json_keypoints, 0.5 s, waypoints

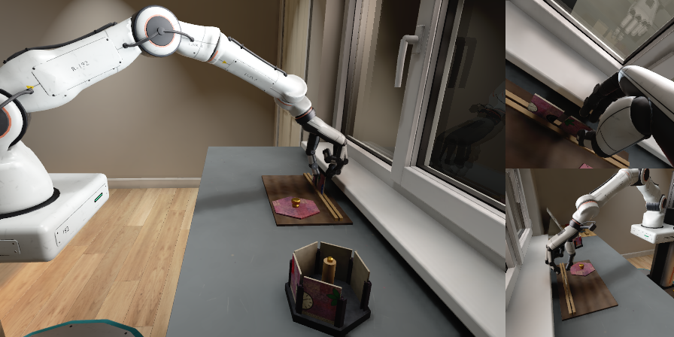R 824 339 814, 0 -1 -100, 100 0 0, 23, tips 21 44 176, 34 88 178, 9 88 178, -14 57 94, -30 55 85. Base. Camera 511 -611 1145, 7 94 -32, 100 -7 2
{"arm": {"points": [824.1, 339.7, 934.4, 802.5, 338.8, 814.4, 845.5, 339.0, 814.4], "thumb": [21.4, 44.1, 176.4], "index": [34.0, 88.4, 178.2], "middle": [9.0, 88.4, 178.2], "ring": [-13.9, 57.3, 93.9], "little": [-30.4, 55.5, 85.0]}, "base": [0.0, 0.0, 0.000]}

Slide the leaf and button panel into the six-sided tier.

{"arm": {"points": [823.8, 339.5, 922.4, 805.2, 338.8, 802.4, 842.7, 338.9, 802.4], "thumb": [21.4, 47.9, 176.1], "index": [33.6, 86.2, 177.5], "middle": [9.0, 85.8, 177.5], "ring": [-13.9, 56.2, 92.8], "little": [-29.8, 55.5, 84.0]}, "base": [0.0, 0.1, 0.000]}
